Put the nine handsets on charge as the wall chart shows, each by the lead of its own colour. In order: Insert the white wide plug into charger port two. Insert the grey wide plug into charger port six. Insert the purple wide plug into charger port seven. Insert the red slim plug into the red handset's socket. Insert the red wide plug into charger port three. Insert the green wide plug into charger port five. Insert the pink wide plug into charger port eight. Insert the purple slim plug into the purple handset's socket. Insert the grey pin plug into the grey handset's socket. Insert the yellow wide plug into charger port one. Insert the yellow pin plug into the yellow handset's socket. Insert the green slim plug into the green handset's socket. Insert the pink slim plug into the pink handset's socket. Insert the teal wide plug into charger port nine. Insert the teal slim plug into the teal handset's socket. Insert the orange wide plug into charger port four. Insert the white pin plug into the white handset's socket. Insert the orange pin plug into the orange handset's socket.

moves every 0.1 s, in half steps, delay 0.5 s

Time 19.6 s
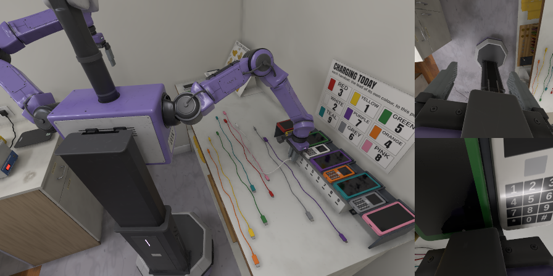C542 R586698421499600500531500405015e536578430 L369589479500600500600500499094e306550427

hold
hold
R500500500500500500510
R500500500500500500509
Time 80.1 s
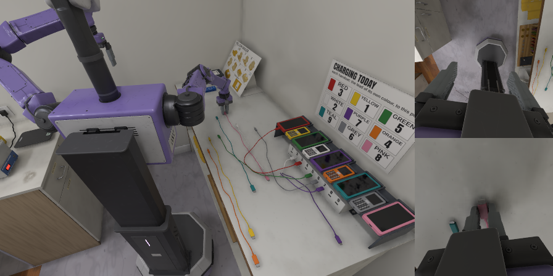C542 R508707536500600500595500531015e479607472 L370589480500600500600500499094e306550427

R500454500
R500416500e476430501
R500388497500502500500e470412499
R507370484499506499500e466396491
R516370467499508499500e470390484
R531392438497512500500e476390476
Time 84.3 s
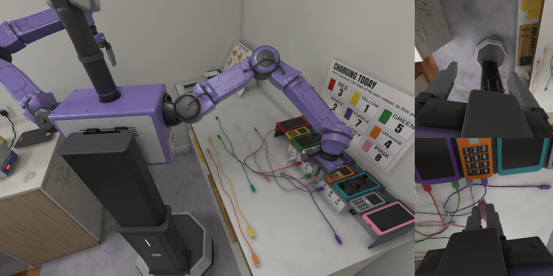C542 R593676373500600500536500407015e538575421 L370589480500600500600500499094e306550427

R508554506
R506530503
hold
R500504503
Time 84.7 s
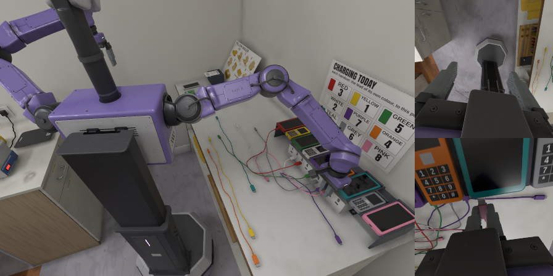C542 R599689366500600500532500405015e544586410 L370589479500600500600500499094e306550427

hold
hold
R500500500
hold
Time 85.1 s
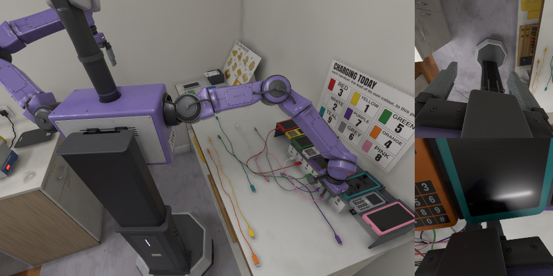C542 R601698366500600500532500405015e546593406 L370589479500600500600500499094e306550427

R501502499
R506502500
R510502501
R514500503
R517500506
R520500506
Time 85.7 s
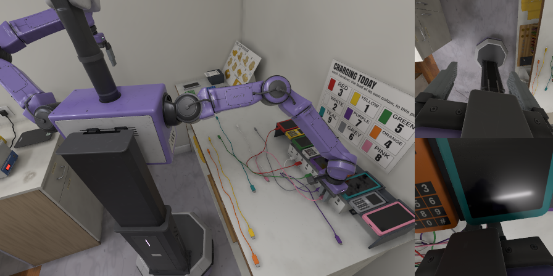C542 R601698366500600500532500405015e546593406 L370589480500600500600500499094e306550427

R524500510
R525500509
hold
R517500506
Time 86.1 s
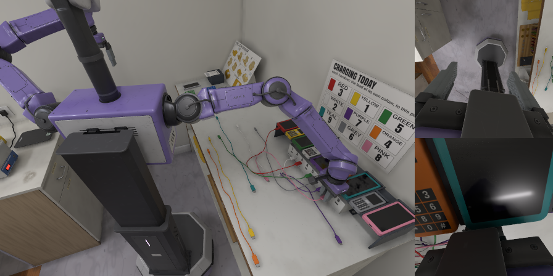C542 R602698367500600500532500405015e546594405 L370589480500600500600500499094e306550427

R504500501
R499500499
R497500500
hold
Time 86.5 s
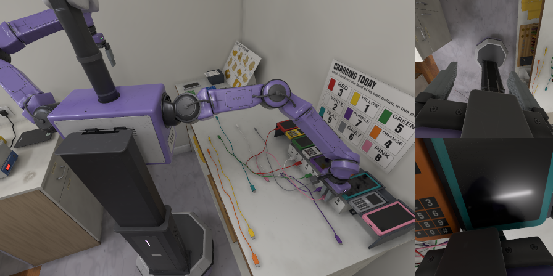C542 R603698367498600499532500405015e546596404 L369589479500600500600500499094e306550427

hold
hold
R497500500500500500510
R497500500500500500509
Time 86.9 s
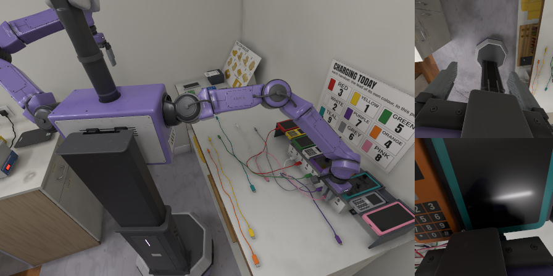C542 R604698367500600500531500405015e546595404 L370589480500600500600500499094e306550427

hold
hold
hold
hold
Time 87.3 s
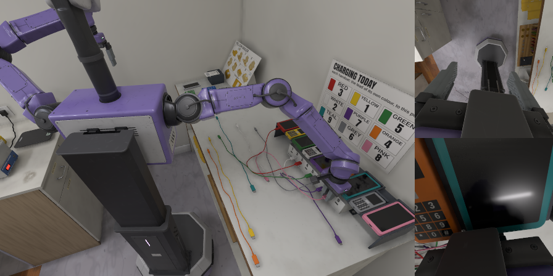C542 R604698367501600500531500405015e546595405 L370589479500600500600500499094e306550427

R494482497
R487462496
R476432493
R466408491500504500512
R458390489500512500500
R451386493501524501500
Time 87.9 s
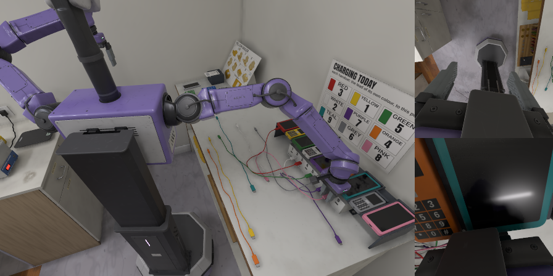C542 R604698367501600500531500405024e546595405 L370589480500600500600500499094e306550427

R434402507500534503500
R418426525500540503500
R412456539500544503500e456442566
R416480544501544501500e460458559
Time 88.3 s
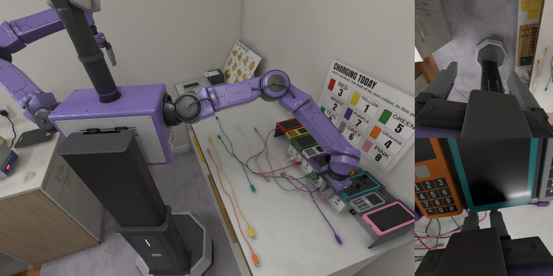C542 R601689366501600500531500405033e545588410 L370589480500600500600500499094e306550427

R435494537501538501500e469472545
R453500527501530501500
R475502514500520503500
hold
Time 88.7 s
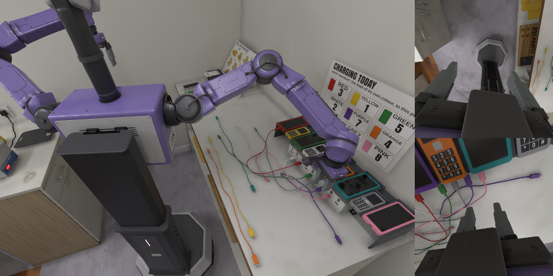C542 R591673367501600500515500401036e539576419 L370589479500600500600500499094e306550427

hold
hold
R499500501500500500500
hold
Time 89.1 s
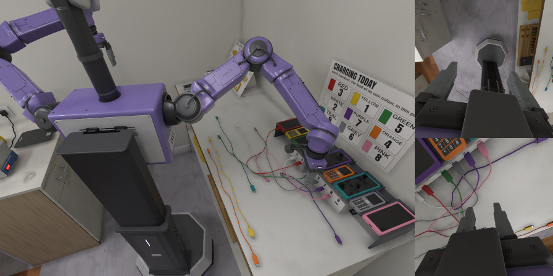C542 R579670373501600500493500400036e533569427 L370589480500600500600500499094e306550428

hold
B499500496
B498500483
B496500465
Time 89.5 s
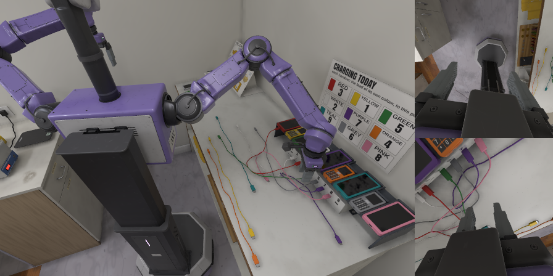C542 R578670374500600500488500401036e533569428 L370589480500600500600500499094e306550428

R500500494 B494500448
R501502493 L506498497 B493500438
B492501433
R500500497 B492500436
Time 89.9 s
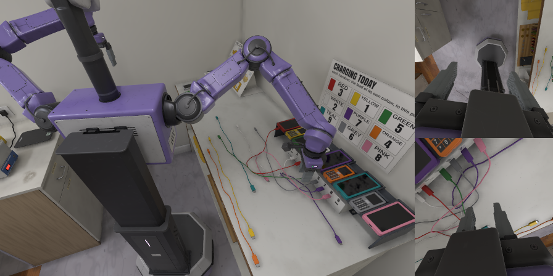C542 R577670373500600500487500401036e533569428 L371589480500600500600500499094e306550428

B493500445
B495500459
B497500476
R500498506 L497502503
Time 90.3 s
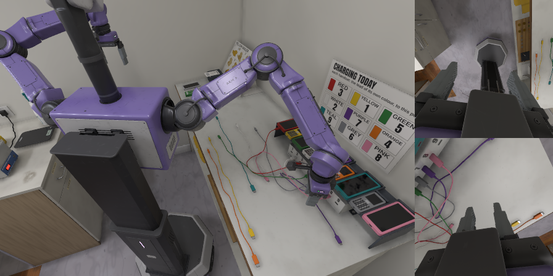C542 R574670345500600500472500404036e538569409 L386589482500600500599500483094e313550439

L497502503
hold
hold
hold
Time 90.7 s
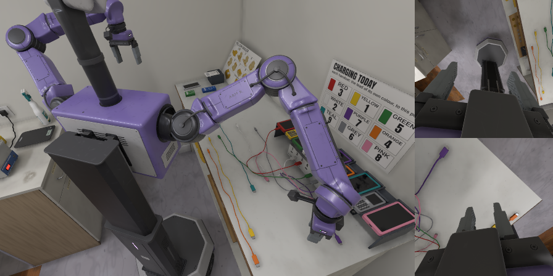C542 R566670318500600500458500409036e540569385 L401588482500600500595500469094e324550452

hold
hold
hold
R518502507500510500500
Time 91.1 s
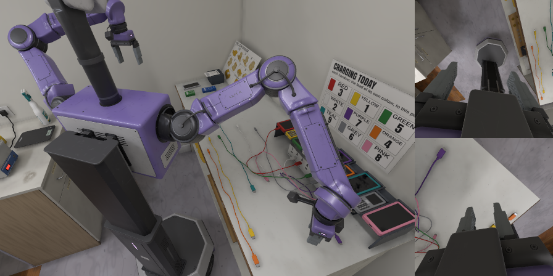C542 R566670318500600500458500409036e540569383 L401589483500600500595500469094e324550453

R538504513500520500500
R564508518500532500500
R576510523500540500500
R586510527500546500500
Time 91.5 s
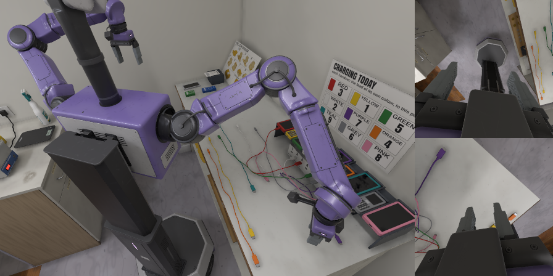C542 R566670318500600500458500409036e540569383 L401589482500600500595500469094e324550453

R586510527500550500500
R586512527499550499500
R586514527499550499500
R582526526500550497500
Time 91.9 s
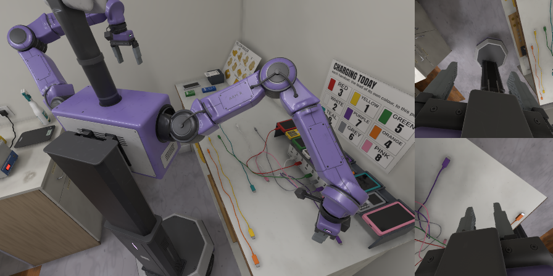C542 R573671320500600500447500415036e541570383 L401589482500600500595500469094e324550453

R576538523501550499500
R561556518501550499500
R545570514501550499500
R528580509499550499500
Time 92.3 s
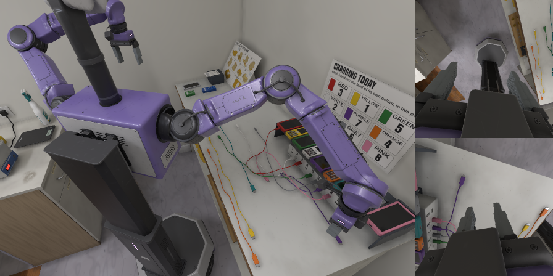C542 R587673325499600500426499433036e543575382 L401589482500600500595500469094e324550453

R514582503499548499500
R504572501499542499500
R500554500500536497500
R500532500
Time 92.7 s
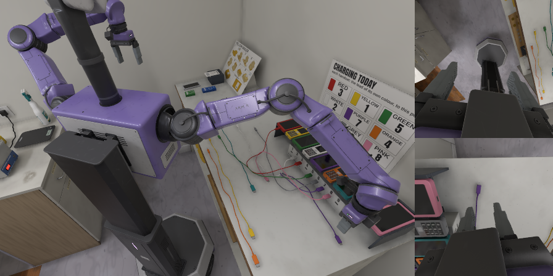C542 R599680328499600500410499457036e546582378 L401589482500600500595500469094e324550453

hold
hold
hold
R499514501500498500485
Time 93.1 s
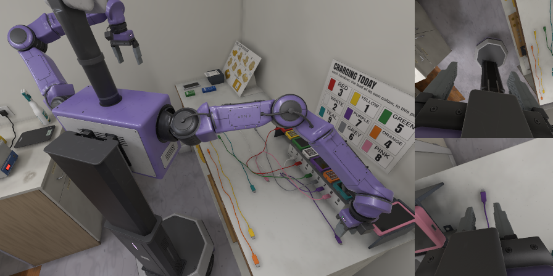C542 R602693329499600500402499483036e547591373 L401589482500600500595500469094e324550453

R500528503500496500500
R499546501500494500500
R500554500e501534479
R499550501e503534480
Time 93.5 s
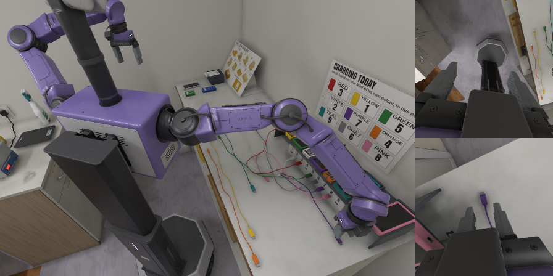C542 R602696329500600500401500490036e548593372 L401589482500600500595500469094e324550453

R500538500
hold
R500508500
hold
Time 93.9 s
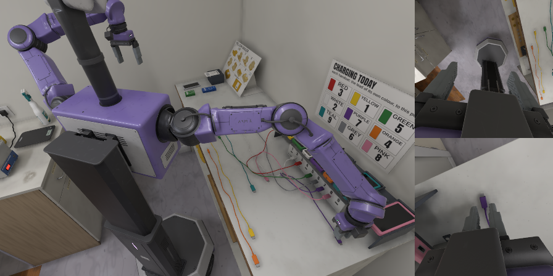C542 R602701329500600500401500487021e548595370 L401589482500600500595500469094e324550453

hold
hold
R500500500500500500479
hold
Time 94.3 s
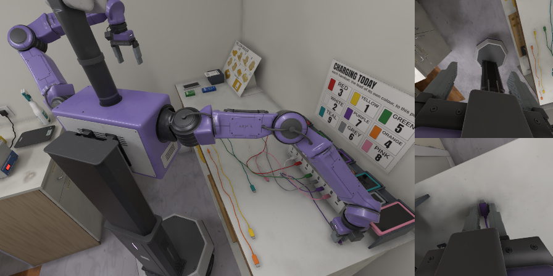C542 R602707329500600500401500487021e548600367 L401589482500600500595500469094e324550453

hold
hold
hold
hold
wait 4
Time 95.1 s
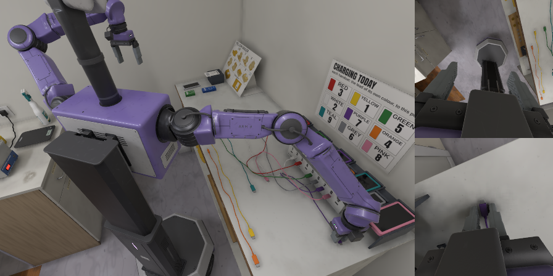C542 R602707329500600500401500487018e548600367 L401589482500600500595500469094e324550453

R499480501
R497460500500498500500
R497438500500488500500
R496428499500478500500
R494422500500466500500
R494420500501458501500
R492422506501454501500
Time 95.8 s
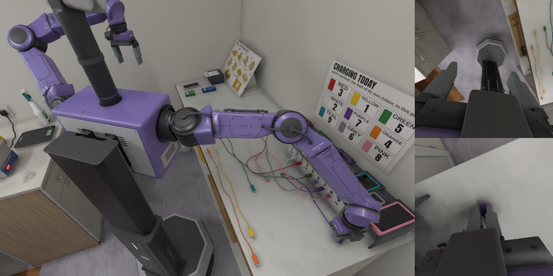C542 R602706329500600500401500487011e548599368 L401589482500600500595500469094e324550453

R491424514500452503500
R489430528499452501500
R487436541499450501500
R484448555500450500500
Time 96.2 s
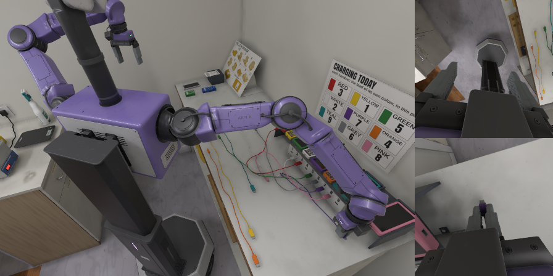C542 R601694329501600500404501473011e548592373 L401589482500600500595500469094e324550453

R484462564500450500500e480462554
R483476571501452501500
R484488575500452503500
R484496578501452501500
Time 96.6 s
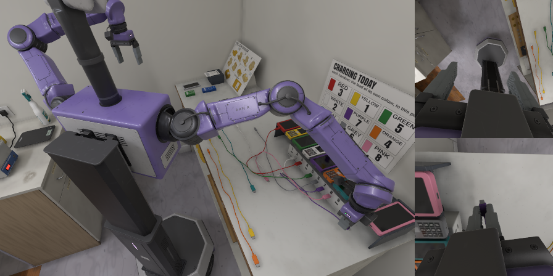C542 R600681332500600500415500448011e546584379 L401589482500600500595500469094e324550453

R483498579500450500500
R483500579500450500500
R483498579500452500500
R483500579500452500500
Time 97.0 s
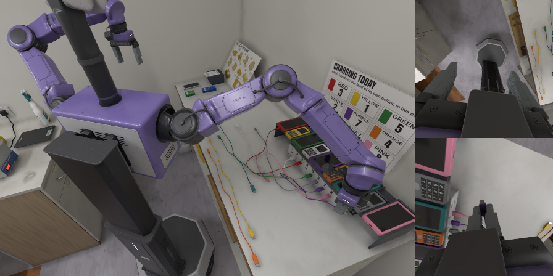C542 R597675343501600500433500426011e543576388 L401589482500600500595500469094e324550453

R484500578500452500500e476486541
R484500578500450503500
R484500578500450503500
R484500578501452501500
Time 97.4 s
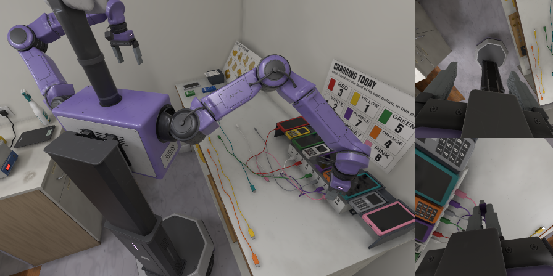C542 R595675356501600500457500410011e539572395 L401589482500600500595500469094e324550453

R484500578500452500500
R484504578500452500500
R489508576500452500500
R496522572500460500500e490510527
